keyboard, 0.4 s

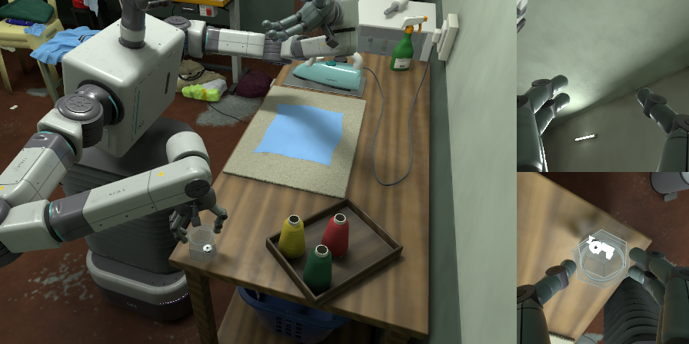R -141 724 588, 0 100 0, -97 0 -22, 61, tips 0 -40 145, 12 38 147, -12 38 147. L 55 281 771, -61 -27 -74, 62 -75 -24, 79, tips 0 49 145, 12 -48 147, -12 -47 147. Camera 800, 0 67 74, 100 0 0

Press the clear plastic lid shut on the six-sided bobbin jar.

R> a1 f6 s1 x15
